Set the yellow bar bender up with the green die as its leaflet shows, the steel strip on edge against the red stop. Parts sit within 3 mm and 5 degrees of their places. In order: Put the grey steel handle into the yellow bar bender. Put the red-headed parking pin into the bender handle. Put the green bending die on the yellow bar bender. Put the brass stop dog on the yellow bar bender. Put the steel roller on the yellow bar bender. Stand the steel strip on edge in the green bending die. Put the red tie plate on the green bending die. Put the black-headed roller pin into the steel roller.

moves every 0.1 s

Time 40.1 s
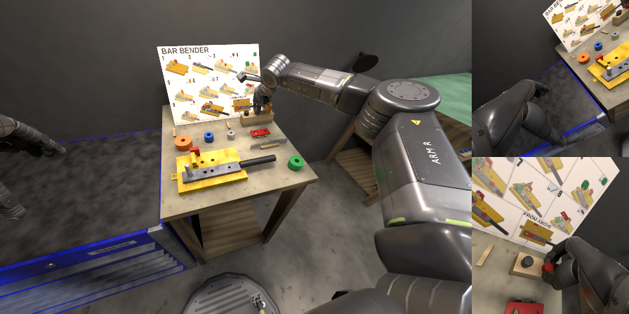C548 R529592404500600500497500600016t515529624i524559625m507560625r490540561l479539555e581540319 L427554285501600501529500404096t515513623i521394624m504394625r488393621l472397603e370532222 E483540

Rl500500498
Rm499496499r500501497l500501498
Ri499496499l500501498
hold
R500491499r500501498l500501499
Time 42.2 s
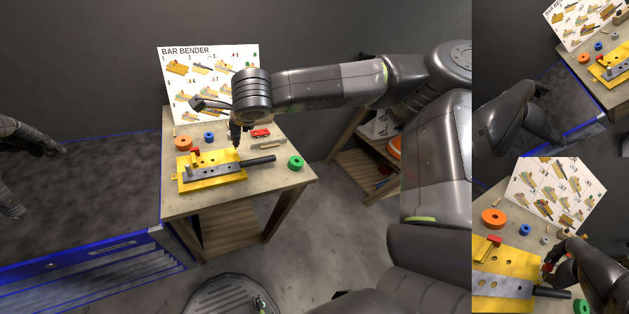C548 R504582341499600501497499600015t515530624i523560625m506560625r490543556l478542551e584524313 L427554286501600501529500404096t515513623i521394624m504394625r488393621l472397603e370533222 E483540

R488509467
R493514478
R497517489
R500513497
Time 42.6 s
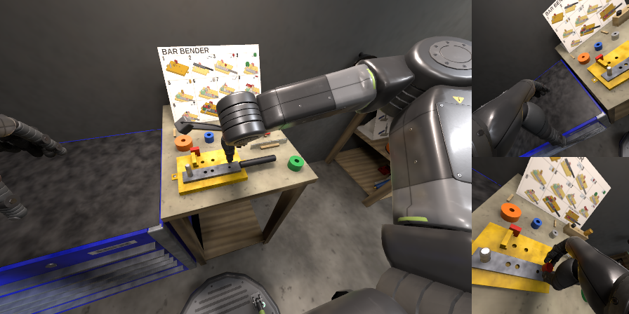C548 R500588331500600501497499600015t515530624i523560625m506560625r490543556l478542551e578525316 L427554286501600501529500404096t515513623i521394624m504394625r488393621l472397603e370533223 E483540

hold
R501500499
R501499499
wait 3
R502500500
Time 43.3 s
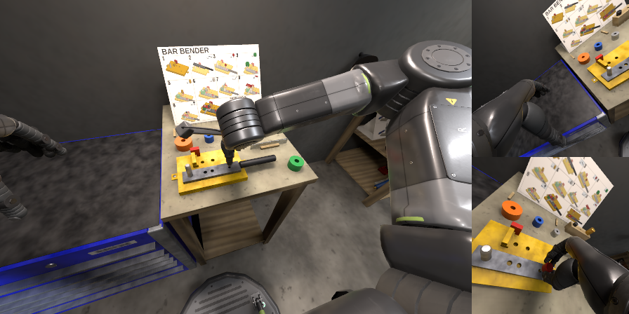C548 R500590331500600500497500600015t515530624i523560625m506560625r490543556l478542551e578525316 L427554286501600501529500404096t515513623i521394624m504394625r488393621l472397603e370533222 E483540

hold
hold
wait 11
R500500500500500499500
R500501500
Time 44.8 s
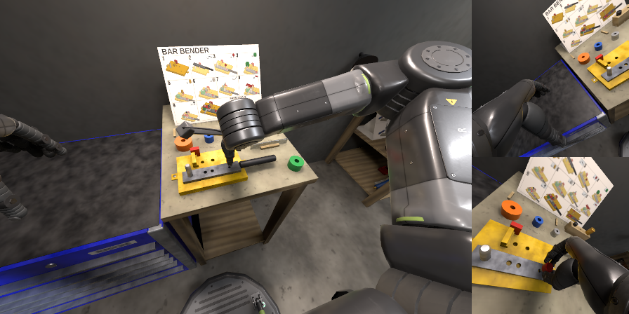C548 R500590331500600500497500600015t515530624i523560625m506560625r490543556l478542551e578526316 L427554286501600501529500404096t515513623i521394624m504394625r488393621l472397603e370533222 E483540

R501503499
R501504499
R501505499
R501505499
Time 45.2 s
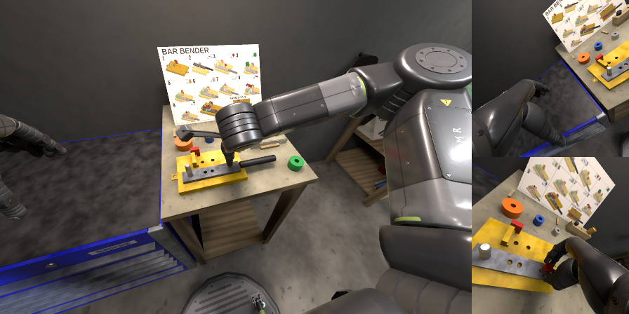C548 R500592331501600500497500600015t515530624i523560625m506560625r490543556l478542551e577526316 L427554286501600501529500404096t515513623i521394624m504394625r488393621l472397603e370533222 E483540

R501505499
R501505499
R501505499
R501505499
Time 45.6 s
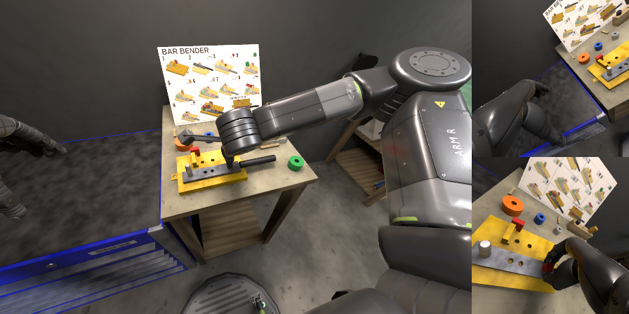C548 R500594331501600500497500600015t515530624i523560625m506560625r490543556l478542551e577528317 L427554286501600501529500404096t515513623i521394624m504394625r488393621l472397603e370533222 E483540

R501505499
R501505499
R501505499
hold
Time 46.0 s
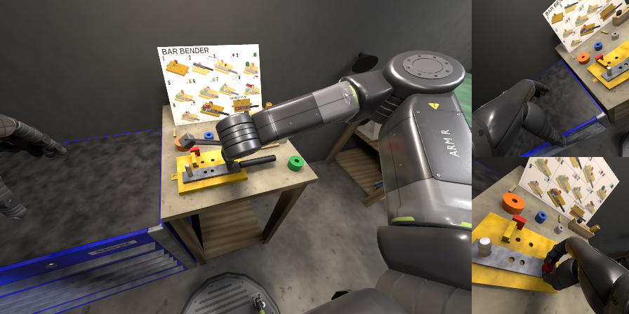C548 R500597331501600500497500600015t515530624i523560625m506560625r490543556l478542551e577529318 L427554286501600501529500404096t515513623i521394624m504394625r488393621l472397603e370533222 E483540

hold
Rm500494497
hold
hold
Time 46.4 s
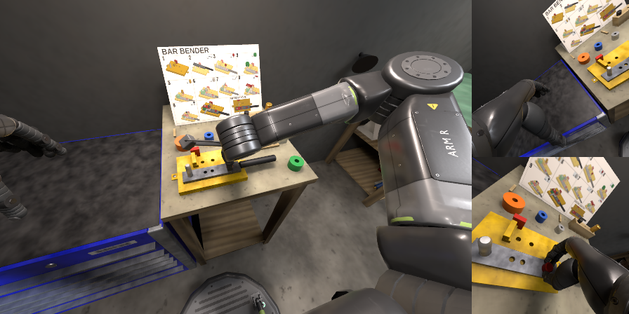C548 R500597331501600500497500600015t515530624i523560625m506560625r490543556l478542551e577529318 L427554286501600501529500404096t515513623i521394624m504394625r488393621l472397603e370533222 E483540

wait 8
Rt500505499i500498500m500497499
Rt500501500i500499500m500499500
R500498500t500499500i500501500m500501500
R500497500t500499500i500502500m500502500
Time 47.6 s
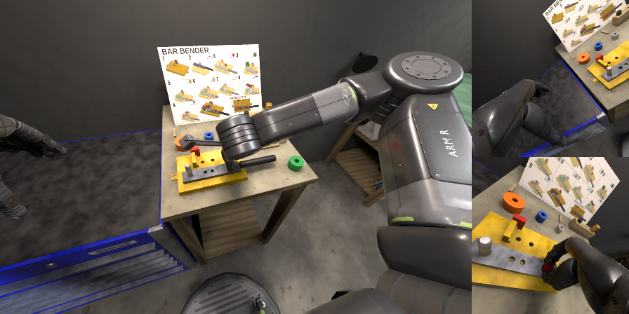C548 R500597331501600500497500600017t514528624i523560625m506561626r490543556l478542551e577529318 L427554286501600501529500404096t515513623i521394624m504394625r488393621l472397603e370533222 E483540

R501496499t500498500i500503500m500502500
R502494499t500497500i500503500m500503500
R504486500t500492500i500510500m500510500r500499504l501498503
R509478501t501487500i500515500m500515500l500499503
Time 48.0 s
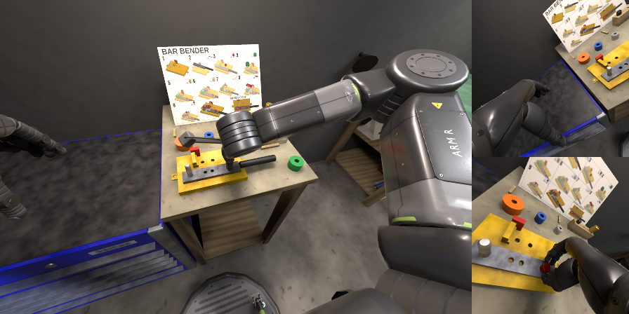C548 R500595331501600500497500600023t514526624i523564625m506564625r490543556l478542551e578528317 L427554286501600501529500404096t515513623i521394624m504394625r488393621l472397603e370533222 E483540

R524481503t501484500i500518500m500518500r500498507l501497504
R539490505t500483500i500518500m500518500r500499504l501499505e542500483
R548496507t500487500i500514500m500514500l500500503e551505478
R550497507t500493500r500500502l500500503
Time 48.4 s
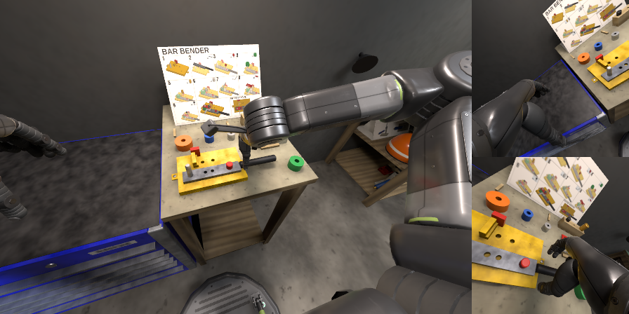C548 R514589333500600500497500600069t515505624i524588626m506588626r490541563l478540557e593528310 L427554286501600501529500404096t515513623i521394624m504394625r488393621l472397603e370533222 E483540

R550498507r500500502
R550498507r500500502
R550498507r500500502l501500501
R549497507
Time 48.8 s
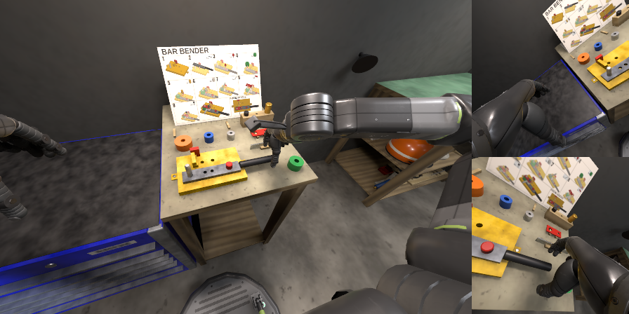C548 R535589337500600500497500600074t515502624i524591626m506591626r490540565l478539559e614536297 L427554286501600501529500404096t515513623i521394624m504394625r488393621l472397603e370533222 E483540

R547497507
R544497507
R539500506
R531503504
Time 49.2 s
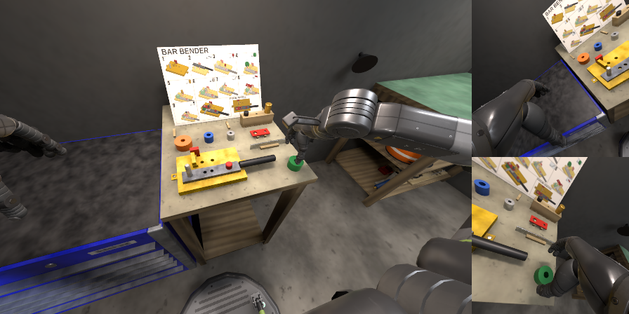C548 R551588339500600500497500600074t515502624i524591626m506591626r490540566l479539559e626545282 L426554286501600501529500404096t515513623i521394624m504394625r488393621l472397603e370533222 E483540

R519508503500500500500
R509512501
R502509500
hold
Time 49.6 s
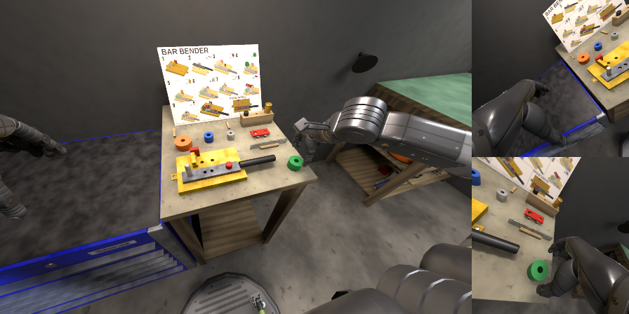C548 R559592340500600500497500600074t515502624i524591626m506591626r490540566l479539559e629549277 L426554286501600501529500404096t515513623i521394624m504394625r488393621l472397603e370533223 E483540

hold
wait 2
R500499500
R499499500
hold
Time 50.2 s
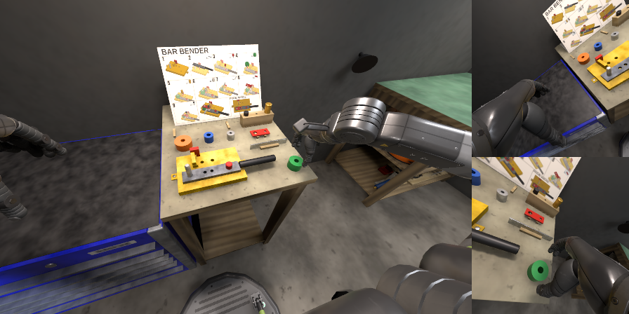C548 R558592340500600500497500600074t515502624i524591626m506591626r490540566l479539559e629549278 L426554286500600501529500404096t515513623i521394624m504394625r488393621l472397603e370533223 E483540

R499499500
hold
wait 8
R499507500t500501500i500499500m500499500
R499515499t500505500i500496500m500495500
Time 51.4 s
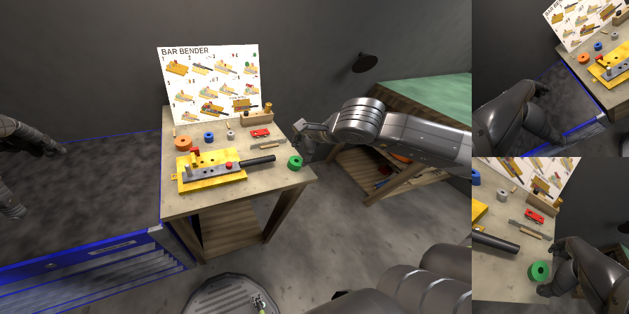C548 R558593341500600500497500600074t515502624i524591626m506591626r490540566l479539559e629549278 L426554286500600501529500404096t515513623i521394624m504394625r488393621l472397603e370533223 E483540

R499519499
R500517499t500505500i500496500m500495500
R500513500t500504500i500496500m500495500
R500509500t500504500i500495500m500495500
